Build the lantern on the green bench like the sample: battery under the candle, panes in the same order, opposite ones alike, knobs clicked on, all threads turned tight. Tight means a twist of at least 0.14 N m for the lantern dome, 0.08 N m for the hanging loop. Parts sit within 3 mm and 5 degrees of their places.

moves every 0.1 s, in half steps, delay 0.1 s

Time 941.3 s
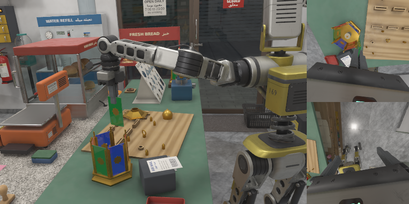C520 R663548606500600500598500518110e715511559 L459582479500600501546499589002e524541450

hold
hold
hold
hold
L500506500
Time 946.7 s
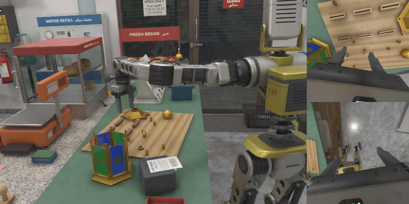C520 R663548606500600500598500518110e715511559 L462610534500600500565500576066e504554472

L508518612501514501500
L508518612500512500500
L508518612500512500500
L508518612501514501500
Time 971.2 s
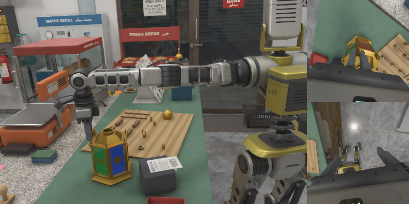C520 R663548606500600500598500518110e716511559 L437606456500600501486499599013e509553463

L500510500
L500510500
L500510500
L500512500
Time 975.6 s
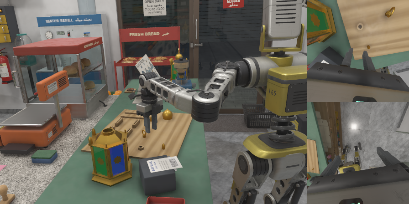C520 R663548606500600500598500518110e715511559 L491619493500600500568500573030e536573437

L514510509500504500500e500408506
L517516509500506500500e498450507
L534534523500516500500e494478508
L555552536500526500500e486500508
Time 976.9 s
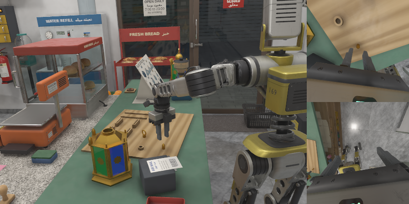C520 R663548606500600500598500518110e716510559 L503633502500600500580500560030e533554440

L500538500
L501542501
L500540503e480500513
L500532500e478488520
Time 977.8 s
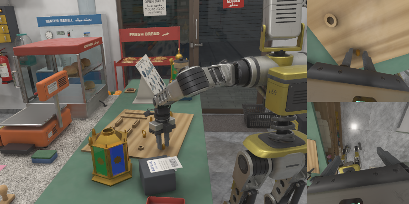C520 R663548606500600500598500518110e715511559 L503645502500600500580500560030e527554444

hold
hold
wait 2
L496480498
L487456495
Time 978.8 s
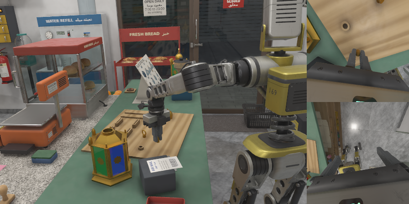C520 R663548606500600500598500518110e716511559 L495632499500600500580500560013e531551442

L415426469e488490511
L415426469e481492515
L415428469e475492520
L414430471e468492527
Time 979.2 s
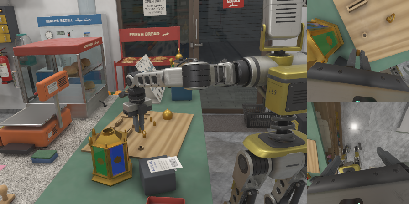C520 R663548606500600500598500518110e716510559 L477616492500600501580499560013e529549443

L409438469e460494534
L409450466e459494538
L428474471e462500535
L451496482e472506526
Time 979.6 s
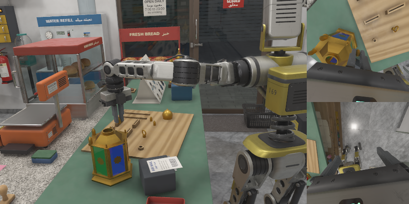C520 R663548606500600500598500518110e716511559 L457602485500600501580499560013e521547450

L475510490
L492516497499500501500
L499512499
hold
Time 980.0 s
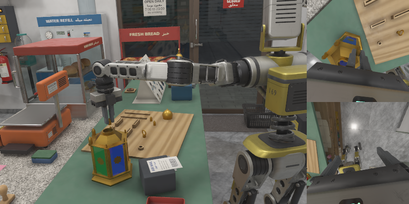C520 R663548606500600500598500518110e715511559 L451603483500600500580500560013e517549454

hold
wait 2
L501502501
L501506501
L501510501
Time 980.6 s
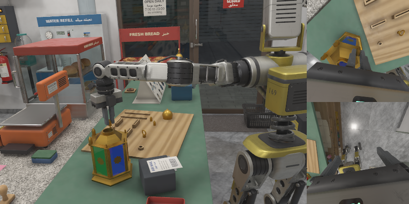C520 R663548606500600500598500518110e715511559 L451604483500600500580500560013e517549454

L500510500
L500510500
L500512500
L500512500
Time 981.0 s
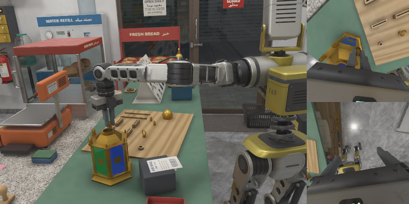C520 R663548606500600500598500518110e715511559 L451606483500600500580500560013e517549454

L500510500
L501510501
L500510500
L500514500
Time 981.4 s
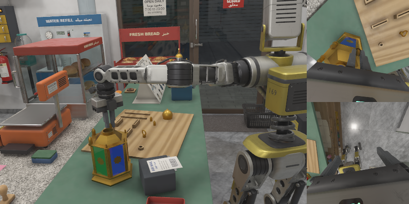C520 R663548606500600500598500518110e715511559 L451608483499600500580500560013e517550453

L500518500
L500522500
L500522500
L500520500
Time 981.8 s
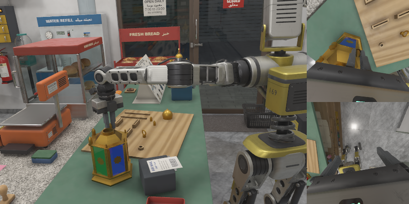C520 R663548606499600500598501518110e715511559 L451610483499600500580500560014e517550453

hold
L500500500
hold
hold
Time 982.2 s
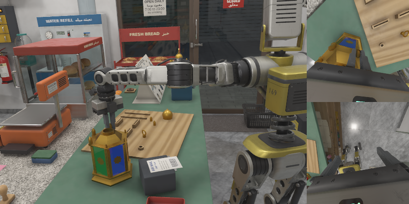C520 R663548606500600500598500518110e715511559 L451611483500600500580500560013e517550453

hold
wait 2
L500500500500500500510
L500500500500500500509
hold
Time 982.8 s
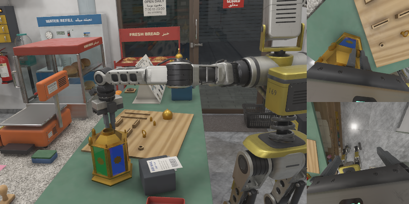C520 R663548606500600500598500518110e715511559 L451611483500600500580500560023e517550453

hold
L500494500
L500478500
L499464501
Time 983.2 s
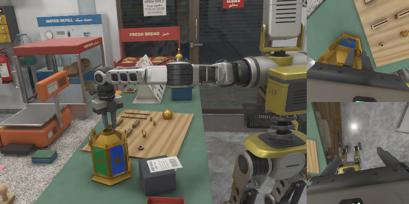C520 R663548606500600500598500518110e715511559 L451609483500600500580500560022e517550453

L495454507500496500500
L485466522500488503508
L467502547501476507500
L452536569504466510500
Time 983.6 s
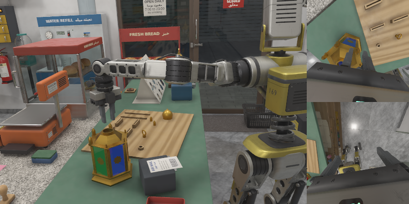C520 R663548606500600500598500518110e715511559 L449602486498600500576501565030e516547455

L444554581505460512500
L441558584505456514500e456532556
L441558584506456516500
L440558585508456514500
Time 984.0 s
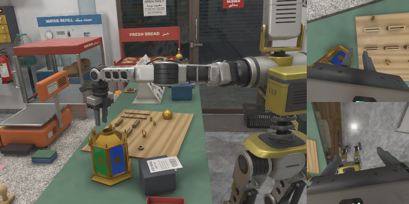C520 R663548606500600500598500518110e715511559 L436613503489599502553504585030e507552466

L440560585509456513500
L444560581509458513500
L453554567508466512500
L465546548507476510500
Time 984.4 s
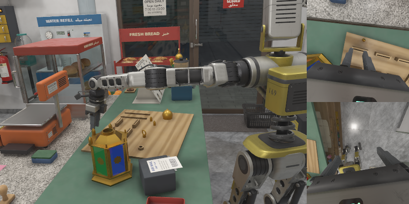C520 R663548606500600500598500518110e715511559 L424626521480598503523502597030e499560483

L481534523504486504500
L493522507
L497510500
L500504500
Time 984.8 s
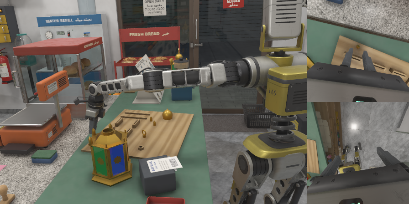C520 R663548606500600500598500518110e715511559 L421633526477597504515500599030e497565491

hold
hold
hold
L499512501
L494526503
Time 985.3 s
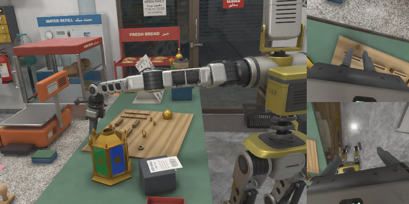C520 R663548606500600500598500518110e715511559 L421633526476597504515500599030e497565491

L491538502
L490542501
L490538501
L491530502
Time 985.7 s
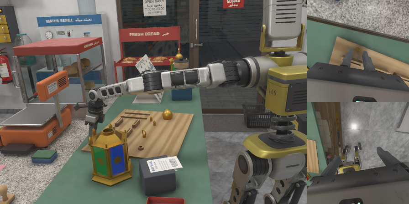C520 R663548606500600500598500518110e715511559 L419639526477597504515500599030e496568496

L496518501
hold
hold
hold
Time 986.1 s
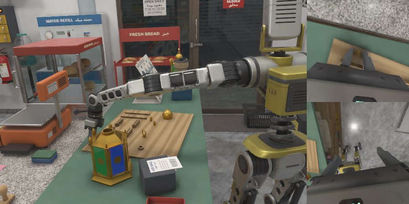C520 R663548606500600500598500518110e715511559 L418645526477597504515500599030e496571500

hold
L500500500501500501470
hold
hold
hold
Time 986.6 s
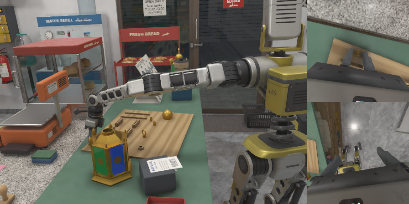C520 R663548606500600500598500518110e715511559 L418645526476597504515499599030e496571499

hold
hold
hold
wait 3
L500480503
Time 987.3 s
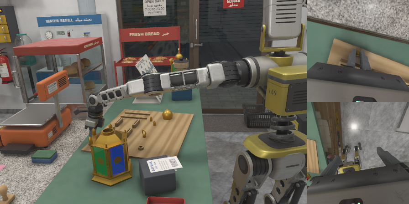C520 R663548606500600500598500518110e715511559 L418645526476597504515499599013e496571499

L503458506497502500500
L511434517497508500500
L517418530497514500500
L522408536497516500500
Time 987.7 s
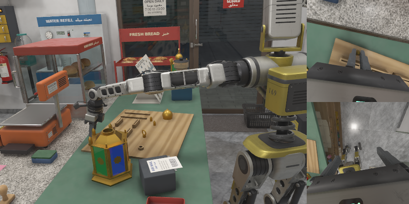C520 R663548606500600500598500518110e715511559 L419636528476597504518501598013e496568496

L531408537496516501500
L543414532496516501500
L556420525496516498500
L568426521496516498500
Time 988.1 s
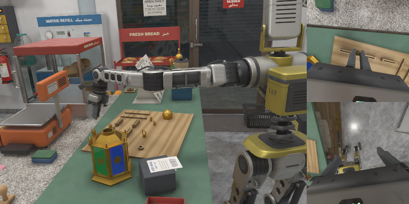C520 R663548606500600500598500518110e715511559 L426617536475597504529504595013e497563490

L577430519497514500500e509492459
L579432518497514500500
L573436515496514498500
L546462509
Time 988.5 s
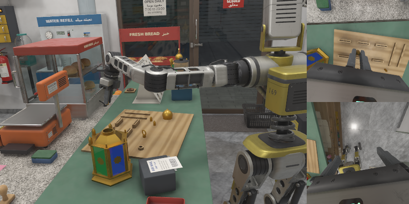C520 R663548606500600500598500518110e715511559 L441600540475597504540506592013e499561482

hold
L501502501
hold
B500500501
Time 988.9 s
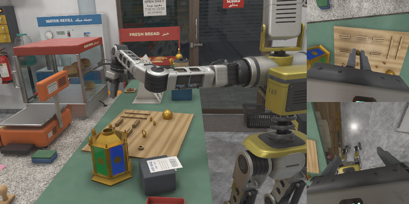C520 R663548606500600500598500518110e715511559 L447595541476597503543508590013e499560481

B500500508
B500500520
B500500535
R497500500 L500500497 B500500548
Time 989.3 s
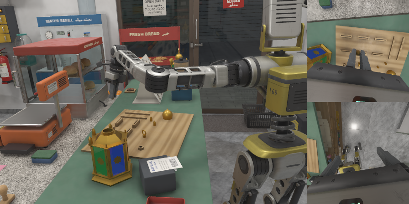C520 R660548607500600500598500520110e714511562 L446595536476597503540508591013e500560478

L499500496 B500500559
B500500566
B500500571
L501500499 B500500572
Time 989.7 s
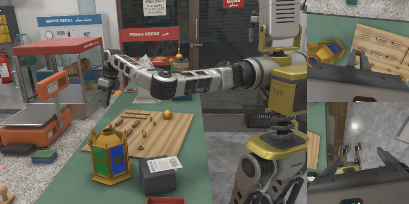C520 R641548611500600500593500537110e702511576 L443595504476597499524507597013e506560456

B500500570
R500500500 B500500565
B500500557
B500500545
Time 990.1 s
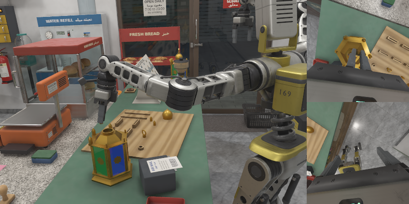C520 R618548612500600500583500556110e684511590 L446595465477597494503507600013e518560431

L500500503 B500500532
B500500518
R503500500 L500500503
L498500504
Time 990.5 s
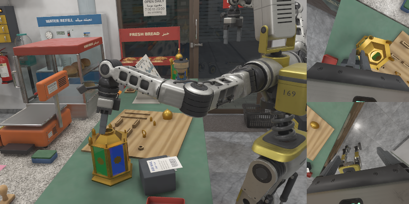C520 R606548610500600500577500564110e675511595 L451595447477597491493507599013e526560420

hold
hold
R500500500
hold
hold
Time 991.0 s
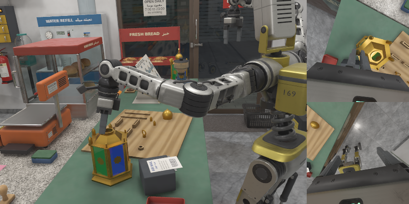C520 R607548610500600500577500564110e675511595 L451596447477597491493507599013e525560421

L501506501502530496500
L503512500503560492500
L504514499505572493500
L504514502507572496500
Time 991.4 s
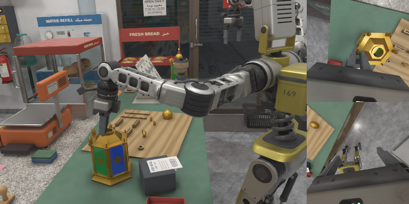C520 R607548610500600500577500564110e675511595 L451597447480598499522506597013e526560420

L504514502509572498500
L504514502507572499500
L503514500507566502500
L503514500507554505500e506508495
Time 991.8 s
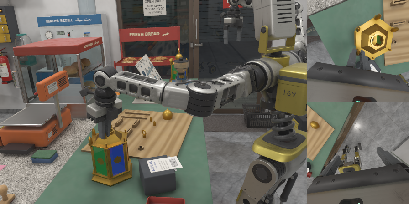C520 R607548610500600500577500564110e675511595 L452600448485598514569500572013e528560418

L503516500504534504500
L501518501501514501500
hold
L500504500
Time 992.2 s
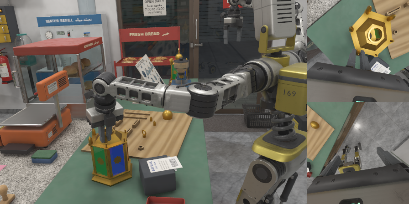C520 R607548610500600500577500564110e675511595 L452604448486597520583500556013e529561418

L500500500500500500500
hold
L500500500
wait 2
L500502500
L499504501497500497500
L499508501
L499510501
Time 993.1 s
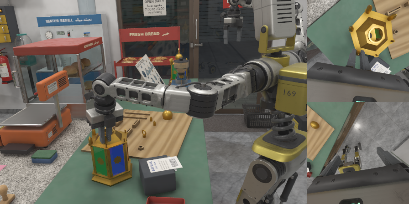C520 R607548610500600500577500564110e675511595 L452604448487597519583500556013e528561418

L500510500
L501510499
L500514500
L500512500
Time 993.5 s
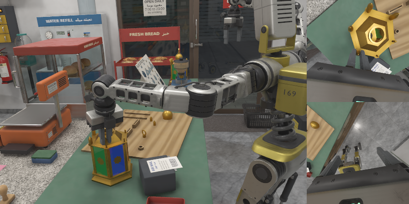C520 R607548610500600500577500564110e675511595 L452607448488597519583500556013e528561418

L500510500
L500510500
L500510500
L500514500
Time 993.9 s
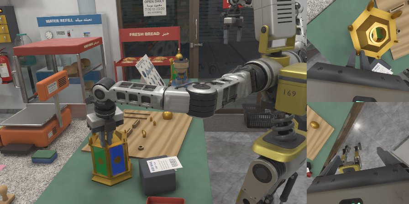C520 R607548610500600500577500564110e675511595 L452608448487597519583500556013e528561418

L500518500
L500522500
L500522500
hold
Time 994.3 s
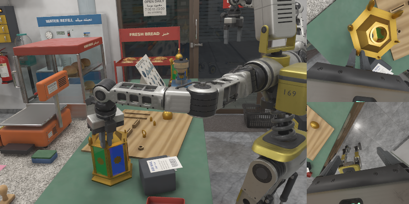C520 R607548610499600500577501564110e675511595 L452609448487597519582500557014e529561418

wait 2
L500510500
L500508500
L500504500
L500502500
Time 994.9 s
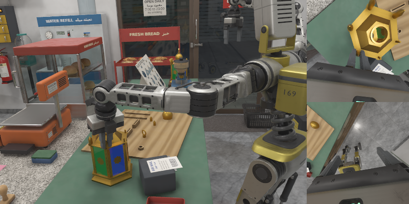C520 R607548610500600500577500564110e675511595 L452610448487597519583500556013e529561418

hold
hold
L500500500500500497510
L500500500500500497509
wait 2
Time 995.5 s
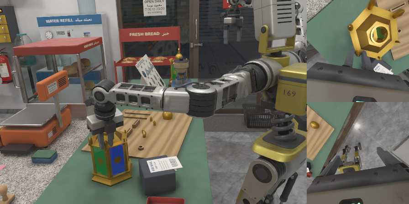C520 R607548610500600500577500564110e675511595 L452610448488597519583499556022e528561418

L500492500
L500476500
L503460506
L506450516499502501500
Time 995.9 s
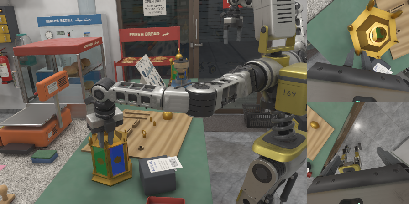C520 R607548610500600500577500564110e675511595 L452607448488597519583499556022e528561418

L514456542497504500508
L525476572496506498500
L534492596494510497500
L538498606493510498500
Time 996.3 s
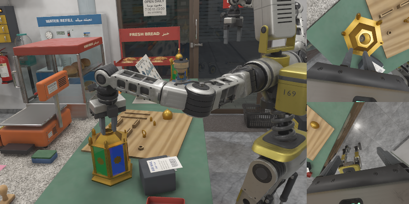C520 R607548610500600500577500564110e675511595 L456599457489598518584500554030e527560420

L539504608494510500500
L539514605496510498500
L538524604494510497500
L538532604494508497500
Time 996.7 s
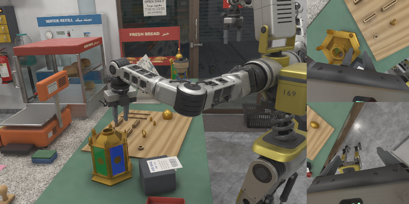C520 R607548610500600500577500564110e675511595 L464600480491599514588502548030e521562425

L538536604494508497500
L538538604496510498500
L537538602496510498500
L537538602494510497500e463518572
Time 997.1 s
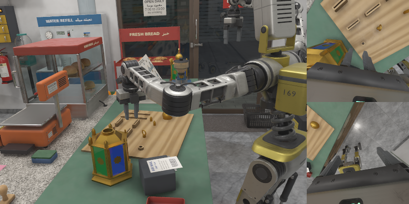C520 R607548610500600500577500564110e675511595 L472607503493599510591502541030e512566437

L537538602494510497500e467518579
L535536603496508498500e471518586
L538538601496508498500
L537536602496510498500
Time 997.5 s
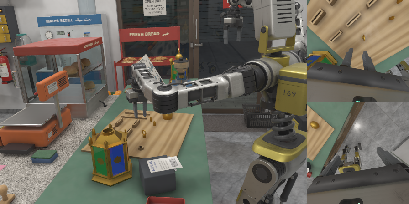C520 R607548610500600500577500564110e675511595 L480616525496600506594502535030e505570454

L537538602494510497500
L538538604497508497500
L538538601497508497500
L535538598496510498500
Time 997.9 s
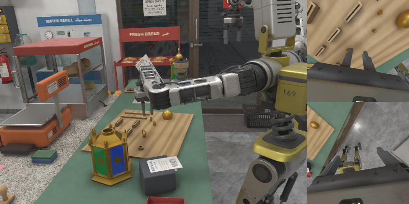C520 R607548610500600500577500564110e675511595 L488624548499600503596501528030e502575476

L528534578497508500500
L516528545
L505520514500502500500
L500508503
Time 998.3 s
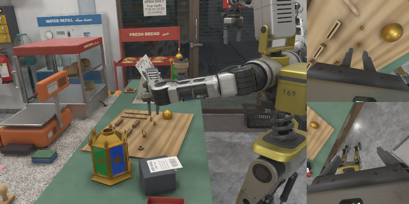C520 R607548610500600500577500564110e675511595 L494631564500600500597500523030e505579493

hold
hold
L500500500
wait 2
L500512500
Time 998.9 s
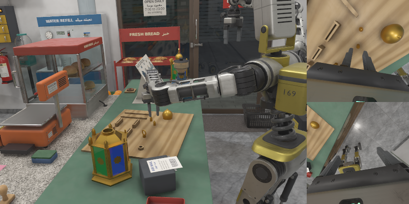C520 R607548610500600500577500564110e675511595 L494633565500600500597500523030e505579493

L501526501
L501540501
L500544500
L500540500
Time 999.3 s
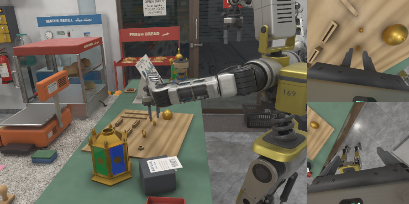C520 R607548610500600500577500564110e675511595 L494638565500600500597500523030e506581494

L500532500
L500518500
hold
hold
